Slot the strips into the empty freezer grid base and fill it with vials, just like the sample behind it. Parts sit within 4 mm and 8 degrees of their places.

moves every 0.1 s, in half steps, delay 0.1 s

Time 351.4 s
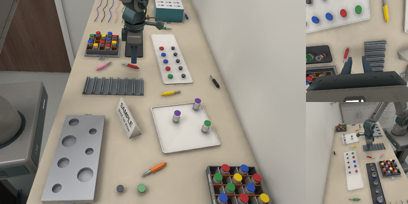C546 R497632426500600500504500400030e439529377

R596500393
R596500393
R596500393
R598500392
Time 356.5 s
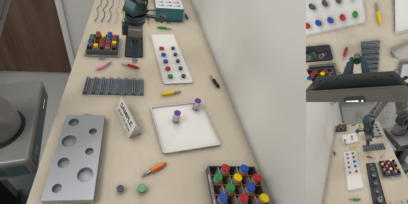C546 R494625429500600500504500400020e435527376

R405502603e482504538
R403502604e486508543
R405500603
R405498603
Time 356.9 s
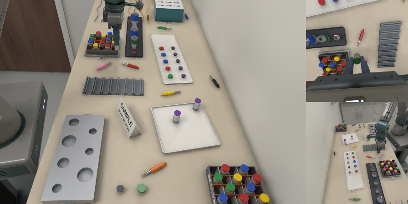C546 R474625450500600500504500400020e431527384

R412502596
R422506586
R440518567
R457528547
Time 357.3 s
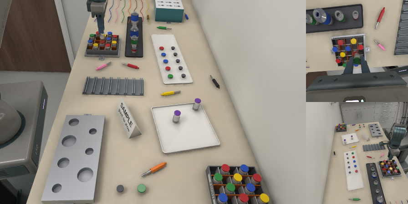C546 R456625469500600500504500400020e428530394

R479536524
R492536509
R500526500
hold
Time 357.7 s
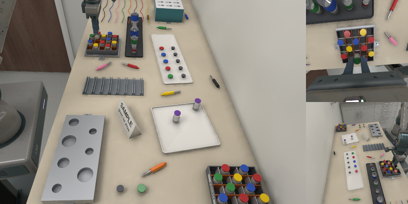C546 R451632476500600500504500400020e427534400

hold
hold
hold
R500502500
R500506500
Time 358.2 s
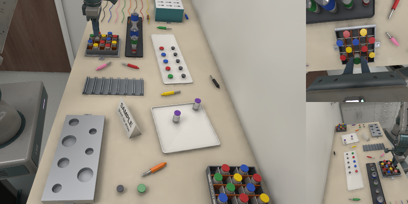C546 R451633476500600500504500400020e428534401

R500516500
R499524499
R499528499
R500528500
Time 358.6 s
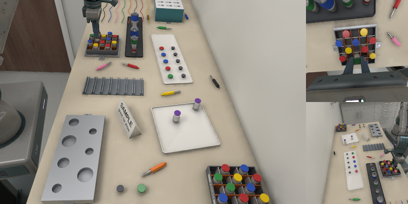C546 R451636476500600500504500400020e428535402

R500528500
R500526500
R500516500
hold
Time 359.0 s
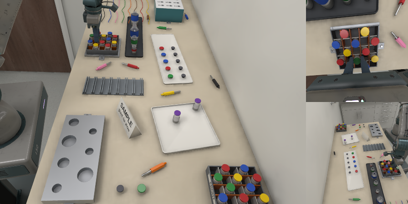C546 R450642476500600500504500400020e429537404

R501504499
hold
hold
R501504499499500501512
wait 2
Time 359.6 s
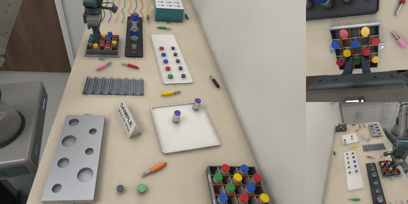C546 R450642476500600500504500400032e430537404

hold
R500484500
R500462500
R504436499
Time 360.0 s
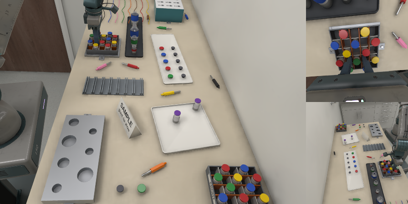C546 R451642476499600500504500400032e430537404

R511416491
R528416483
R548432468
R558454464
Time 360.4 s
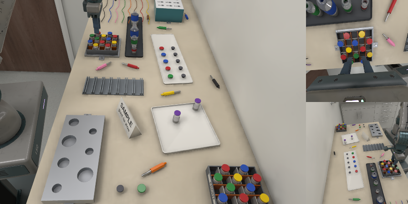C546 R453627474500600500504500400032e427532398

R551472468
R532484478
R515494490
hold
